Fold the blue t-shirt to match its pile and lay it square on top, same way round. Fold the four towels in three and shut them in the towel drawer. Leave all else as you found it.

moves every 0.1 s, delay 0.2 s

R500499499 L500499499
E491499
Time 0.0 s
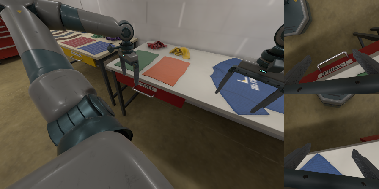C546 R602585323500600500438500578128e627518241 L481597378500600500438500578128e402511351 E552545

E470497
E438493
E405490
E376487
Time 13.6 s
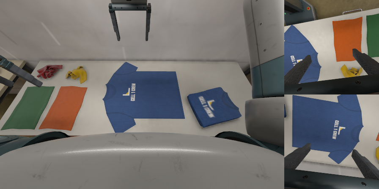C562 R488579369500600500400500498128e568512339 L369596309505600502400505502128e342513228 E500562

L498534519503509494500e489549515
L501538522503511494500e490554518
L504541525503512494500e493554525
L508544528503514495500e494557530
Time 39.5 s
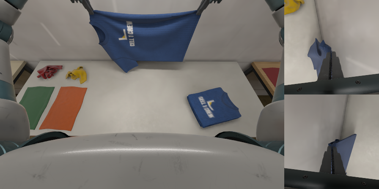C562 R581573424499589546501546411004e625542324 L425573422499588547499453588003e382541323 E500562

hold
hold
hold
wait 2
L500499497
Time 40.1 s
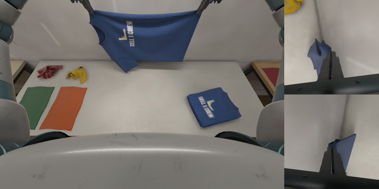C562 R581573424499589546501546411004e625542324 L425573422499588547499453588003e382541323 E500562

R500499497 L500499496
R500500495 L499500494
R500500493 L499500493
R500501490 L498501491
R500502488 L499502489499500500500
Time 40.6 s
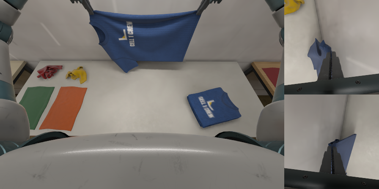C562 R581573423499589547501547411004e625542324 L425573422499588547500453588003e381542322 E500562

R500504486499500500500 L498503486
R500505485 L498504484
R500506483 L497506481499500499500
R500506480499500499500 L497507480
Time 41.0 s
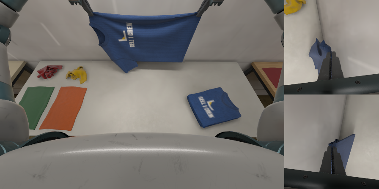C562 R581574420499589546501546411004e627543322 L425574419499589546499454589003e379542321 E500562

R500508478 L497509477
R500510476 L498510476499500500500
R500513474498500500500 L499512474498500500500
R500514472 L499513472497500500500
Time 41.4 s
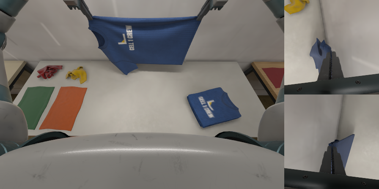C562 R581577414500589546501546411004e631544319 L424577413500589546499454589003e375545318 E500562

R500516471497500500500e511506489 L499516470497500500500
R500519470496500500500e511506489 L499519469496500500500
R500522468496500500500 L499522468496500500500e489508490
R500524467495500500500 L499524468496500500500
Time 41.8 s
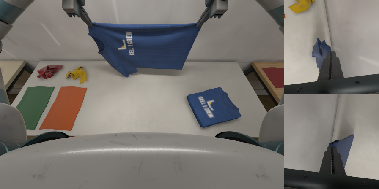C562 R581582406500590544501544410004e635547315 L424582404500590543499457590003e370547314 E500562

R500526467495500500500 L500526467495500500500
R500527466495500500500 L500528466495500500500
R500528466495500500500 L500529465495500500500
R500529466496500500500 L499529466495500500500
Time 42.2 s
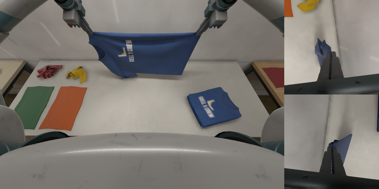C562 R581589396500592539501539408004e640549311 L424589394500592539499461592003e365550309 E500562

R500529466496500500500 L499529466496500500500
R500529466496500500500 L499528466496500500500
R500529466496500500500 L500529466496500500500
R500529466496500500500 L500529466496500500500
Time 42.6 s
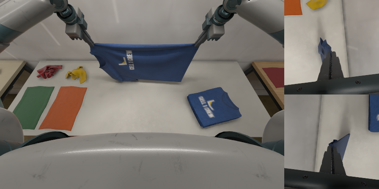C562 R581599385500594535501535406004e644553306 L424599383500594534499466594003e361554305 E500562

R500529466496500500500 L500529466496500500500
R500529467496500500500 L500529466496500500500
R500530467496500500500 L500529467496500500500
R500530467496500500500 L500530467496500500500
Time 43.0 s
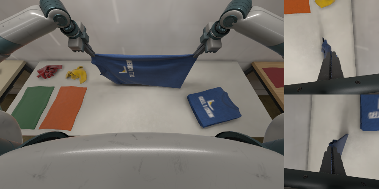C562 R581610374500595531501531405004e648557301 L424609372500595531499469595003e358559300 E500562

R499530467496500500500e507508488 L499530468496500500500e493509488
R500530468496500500500 L499530467496500500500
R500529468 L500530467
R500530468 L500530467498500500500
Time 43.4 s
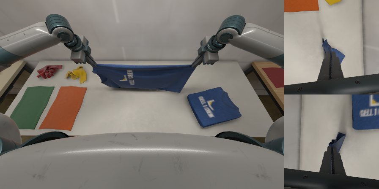C562 R582620363500596527501527404004e651561296 L424620361500596526499474596003e355563295 E500562

R500530468498500500500 L499530468
R500530468 L500530469498500500500
R500530469 L500530469
R500530469499500500500 L500530469
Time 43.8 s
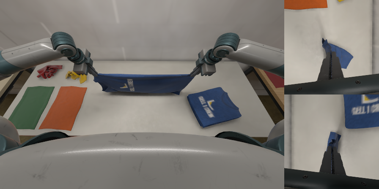C562 R582631353500597524501524403004e654564291 L425630351500597524499476597003e352566290 E500562

R499531469 L500530469499500500500
R500531468498500500500 L499530468
R500530469 L499531468498500500500
R500530469 L500531469
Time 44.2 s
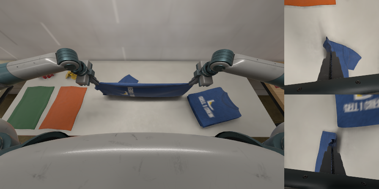C562 R582643342500597523501523403004e656569285 L425642340500597522499478597003e350572284 E500562

R500531469500500500500 L500531470500500500500
R500531470501500500500 L500530470502500500500
R500531470502500500500 L500530470503500500500
R500530471503500500500 L500530470503500500500
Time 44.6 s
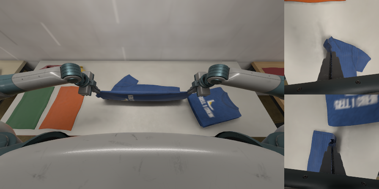C562 R582652333500598522501522402004e657572281 L425652331500598521499479598003e349575280 E500562

R499530470504500500500 L500530470503500500500
R499530471504500500500 L500530471504500500500e498513485
R500531471504500500500e501512487 L499531471504500500500
R500531471504500500500 L500531471504500500500
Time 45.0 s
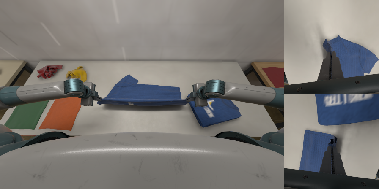C562 R582663323500597525501525403004e658576276 L425662321500597525499475597003e348580274 E500562

R500530471504500500500 L499530471504500500500
R500529471504500500500 L500529471505500500500
R500528472506500500500 L499528472506500500500
R500527474508500500500 L500527473508500500500
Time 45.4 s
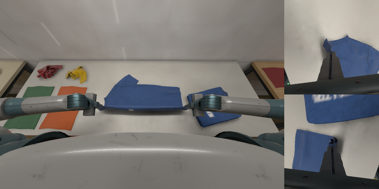C562 R582673314500596530501530404004e659581271 L425673312500596529499471596003e347585269 E500562

R500525475509500500500 L500525475508500500500
R500523477509500500500 L500523477509500500500
R500521478508500500500 L500521478509500500500
R500520479508500500500 L500520479508500500500
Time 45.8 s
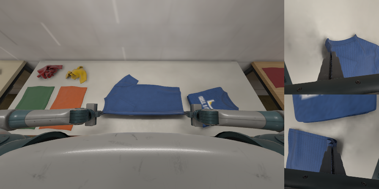C562 R582683306500593537501537407004e659586265 L425682303500593537499463593003e348591262 E500562

R499517480508500500500 L500517481508500500500
R499514482508500500500 L500514482507500500500
R500512485507500500500 L500512484507500500500
R500510486506500500500 L500510486507500500500
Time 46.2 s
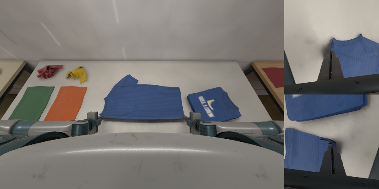C562 R582690299500589546501546411004e658592260 L425690297499589545499455589003e349596256 E500562

R500509488506500500500 L500508488506500500500
R500507488506500500500 L499507489505500500500
R500506489505500500500 L499506489505500500500
R500504491504500500500 L500505490504500500500
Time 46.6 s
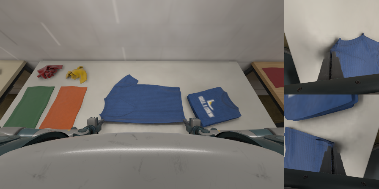C562 R582694294500585552501552415004e657596256 L426693292499585552499448585003e350600251 E500562

R500504492503500500500 L500504491504500500500
R500503493503500500500 L500503493503500500500
R500503494503500500500 L500503494503500500500
R500502495 L500502496
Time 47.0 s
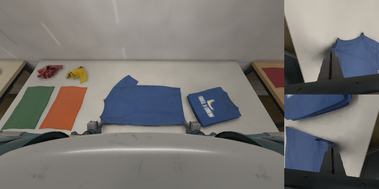C562 R582696291500583556501556417004e656598253 L426695289499583556499444583003e350602248 E500562

hold
R500500497501500500500 L500500498501500500500
L500500498
hold
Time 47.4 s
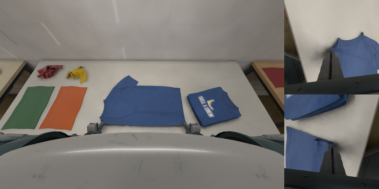C562 R582697290499581558501558419004e656599252 L426696288500581558499442581003e351603247 E500562

hold
L499499499
hold
hold
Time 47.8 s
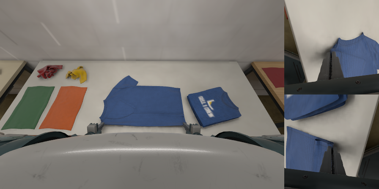C562 R582697289499581559501559419004e656599252 L426697287500581559499441581003e351603247 E500562

hold
hold
L500500499
hold
hold
R500500499500500500518 L500500500500500500519
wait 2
L500499499
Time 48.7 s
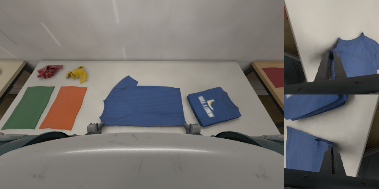C562 R582697289499581559501559419004e656599252 L426697287500581559499441581022e351603247 E500562

Le500499503
R500499499
hold
hold
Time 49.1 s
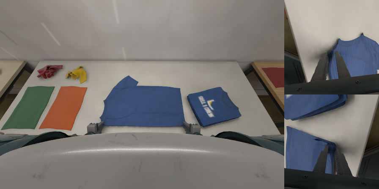C562 R583697290499581559501559419022e656599252 L426697288500581558499442581022e351603247 E500562

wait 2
R500498497 L500499497
R500497493 L500497493
R500495489 L500495488
R500493485 L499493485
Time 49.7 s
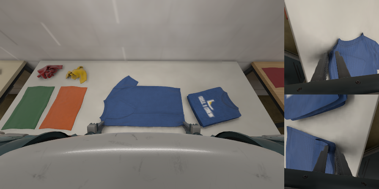C562 R582697289499581559501559419022e656599252 L426697287500581558499442581022e351603248 E500562

R500490483e502497496 L500490483
R500487482 L500487482
R500484483 L500484483
R500481486 L500481486
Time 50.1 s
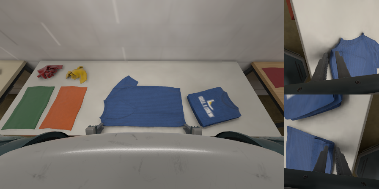C562 R582695284499581559501559419022e656598250 L426694283500581558499442581022e350602246 E500562

R500483490 L500483490
R500489495 L500488494
hold
R500498499
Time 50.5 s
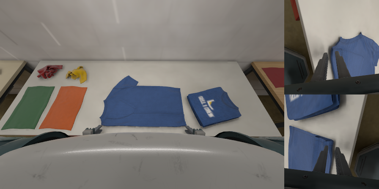C562 R583689280499581559501559419022e658596248 L426689278500581558499442581022e349600243 E500562

hold
hold
R500498501499500500500 L500499501498500500500
R500496503496500500503 L500497504496500500503
R500493510491500500500 L499493510491500500500
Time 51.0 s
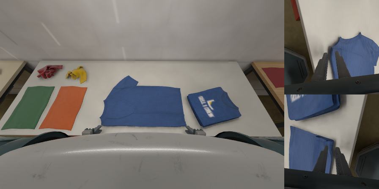C562 R583688280499581559501559419022e658595248 L426688278500581558499442581022e348599243 E500562

R499490516486500500500 L499491516487500500500
R499489523483500500500 L499489524483500500500
R499489529481499500504 L500490530481500500503e498482537
R500490537481499500500 L506490537481500500500e503487544
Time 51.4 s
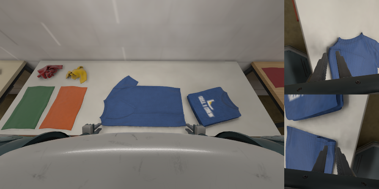C562 R583686284500587549501549413025e659592251 L425686282499587549499451587025e347597246 E500562

R500490545482500500500 L511491543482500500500e509493549
R500492549484500500500 L516491547484500500500e515499551
R501493550485500500503 L520493548485500500503
R501494549486500500500 L522494548486500500500
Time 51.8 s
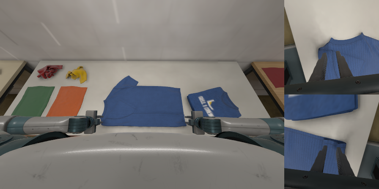C562 R583683297500595530502530405029e660587262 L427683295500595530499470595028e347592259 E500562

R500495547487501501500 L523495549487500500500
R500496543490501501500 L522496550490500500500
R500497540493500501500e489496530 L522498551493500500500
R501498538496500500500 L521498552496500500500
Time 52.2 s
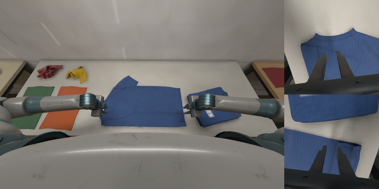C562 R583682313500599514501514401032e656584274 L434682312500599514499486599031e354593276 E500562

R501498537497500500503 L521499552497500500503
R501499536 L521498553
R500499535498500500500 L521499553498500500500
R501499534498500500500 L521498554e532500536
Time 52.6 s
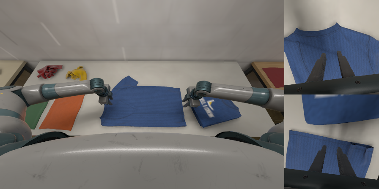C562 R583681327500600508501508400035e653584283 L441682329500600508499492600034e363595290 E500562

R501498532498500500500 L521498554498500500500e533498536
R501499530 L521498553
R500499529499500500500 L521499553499500500500
R501499527498500500500 L522498553499500500500
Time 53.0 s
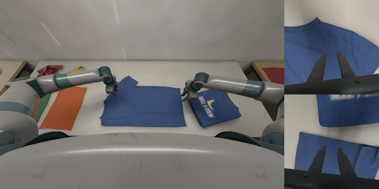C562 R583681338500600505501505400035e649584289 L447681348500600505499495600034e373595302 E500562

R501498526498500500503 L522499552499500500503
R501498524 L521498551499500499500
R501499521499500499500 L520499548499500500500
R500499518499500499500 L517498544
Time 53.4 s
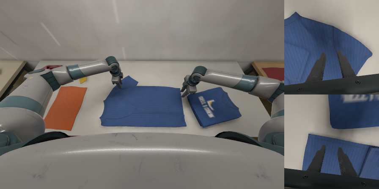C562 R583681348500600503501503400038e645584294 L454681366500600503499497600037e386595313 E500562

R500498515 L516498539499500500500
R500498512499500500500 L513498533
R500499509 L512498529
R500499507499500500500 L509499523
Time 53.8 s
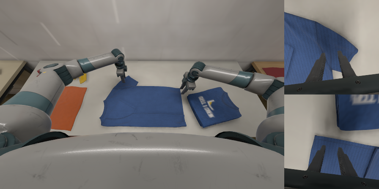C562 R583681354500600502501502400038e642585298 L460681381500600501499499600037e399595321 E500562

R500499505 L507499518
R499498503 L505499512500500500500
R499498502 L503499508
hold
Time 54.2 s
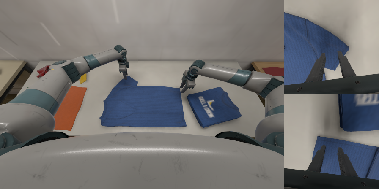C562 R583681356500600500501500400038e640585300 L463681389500600500499500600037e408594325 E500562

R499499500
hold
hold
hold
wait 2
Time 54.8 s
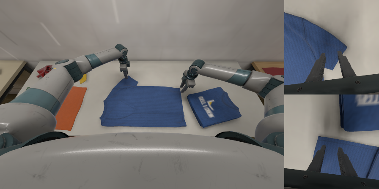C562 R583681357500600501501501400038e640585300 L464681391500600500499500600037e411594327 E500562

R498499499 L498499498
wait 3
R500502504 L499502504
R500506510 L499506511
R500514516 L499514518
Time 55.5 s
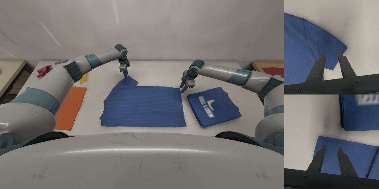C562 R583681357500600501501501400038e640585300 L464681391500600500499500600037e410594326 E500562

R500522520 L499522521
R500529516 L498529517
R500532510500500500500e483515510 L499532510
R500530504500500500500e486513507 L499530504
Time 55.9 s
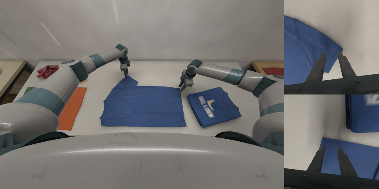C562 R583687363500600500501500400038e637588303 L464687397501600499499501600037e417595328 E500562

R500525501 L499526500
R499518499 L498518499
R499512499 L499512499
hold
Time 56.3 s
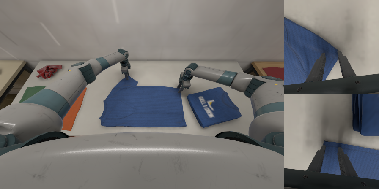C562 R583697365500600500501500400038e632592305 L463697399500600499499501600037e425599328 E500562

hold
R499499499
hold
L499499498
hold
R499499499 L499500498500499500500
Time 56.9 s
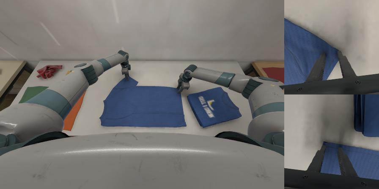C562 R583699365500600500501500400038e631594305 L463699399500600500499500600037e428600327 E500562

R499501499 L499501498
R499502499 L499502498
R499502499 L500502499
R499502499 L500502499
R499502499 L500503499
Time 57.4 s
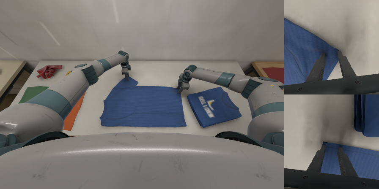C562 R583700365500600500501500400038e631594305 L463700399500600500498500600037e428600327 E500562

R499503499 L499503498
R499503499
hold
R499502499
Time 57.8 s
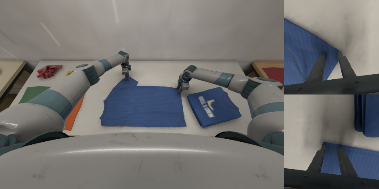C562 R583701365500600500501500400038e630595306 L464701399500600500498500600037e429601328 E500562

hold
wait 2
R499501499
R499501499500500500494 L498501498500500500494
hold
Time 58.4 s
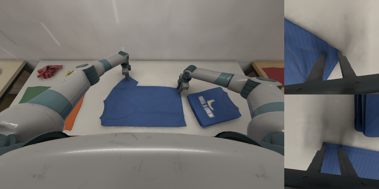C562 R583701365500600500501500400038e630595306 L464701400500600500498500600037e430601328 E500562

R499502499
L498502497
R499501499501500500495 L499502497499500500496
hold
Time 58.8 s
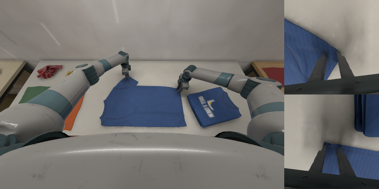C562 R583701365500600499501499400032e630595306 L464701400500600501498499600031e429601328 E500562

hold
hold
R499502499501500500495 L498502498500500500494
hold
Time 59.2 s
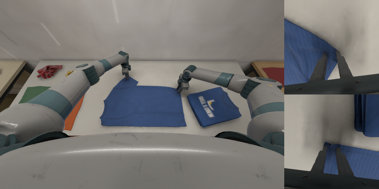C562 R583701365500600500501500400027e630595306 L464701400500600500498500600028e429601328 E500562

L498502497
hold
R500502499500500500495 L498502497499500500495
hold
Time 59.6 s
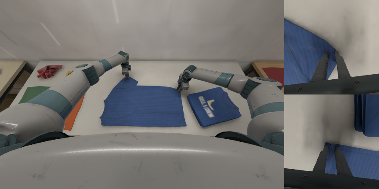C562 R583701365500600500501500400023e630595306 L464701400500600501498499600022e429601328 E500562

hold
hold
R499501500500500500495 L498502498500500501495
hold
